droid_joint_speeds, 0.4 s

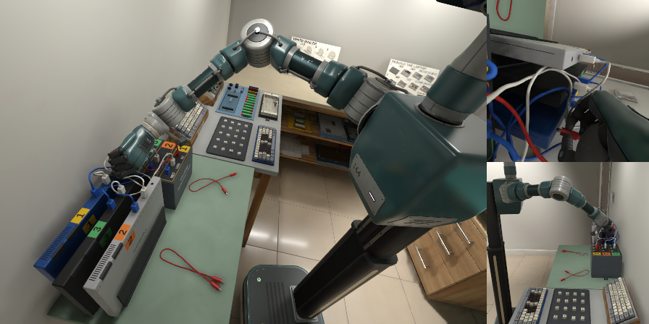R joints 101 38 -136 78 40 20 -13, 708 -119 227, 83 14 -54, -19 98 -4, 1, tips 16 35 106, 18 56 109, 7 45 62, -10 43 56, -22 42 50. Torso joints 794. Base. Camera 440 328 716, -14 -72 -68, -99 4 16

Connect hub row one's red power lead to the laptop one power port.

[-0.03, 0.05, 0.08, 0.02, -0.16, -0.03, 0.10, 1.00, 0.003, 0.021, -0.013, 0.002, -0.018, -0.013, 0.000, 0.000, 0.003, 0.000, 0.000, 0.003, 0.002, 0.000, 0.003, -0.003, 0.000, 0.000, 0.000]
